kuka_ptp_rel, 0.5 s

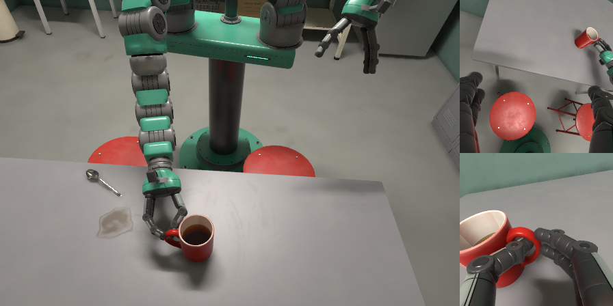R joints -37 22 24 20 -34 -13 99, 907 22 66, 89 35 -31, 31 -94 -15, 3, tips 0 -12 145, 12 5 145, -12 11 146. L joints 36 -2 12 34 9 9 62, 487 380 320, 62 -11 -78, 21 -93 29, 126, tips 0 75 145, 12 -74 147, -12 -74 147. Camera 1205 196 717, -66 -8 -75, -18 98 5

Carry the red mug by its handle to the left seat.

R: PTP_REL {A1 3.05, A2 -0.98, A3 -1.21, A4 0.62, A5 -2.45, A6 0.05, A7 5.33}
R: GRIP(0.0)
